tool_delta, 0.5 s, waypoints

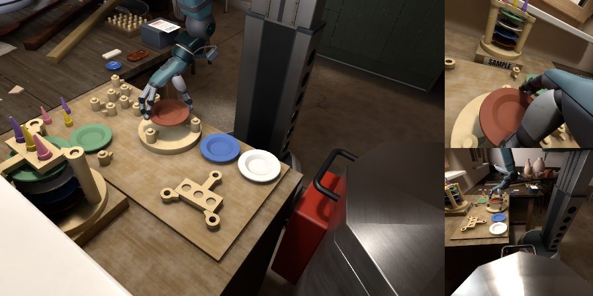R -119 484 631, 8 95 -30, -90 -6 -43, 96, tips 15 -14 122, 21 106 124, 4 104 125. Camera 1294, 4 70 72, 100 -5 0

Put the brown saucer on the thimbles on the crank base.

R490500531500500500494t499504501i499494502m500493501
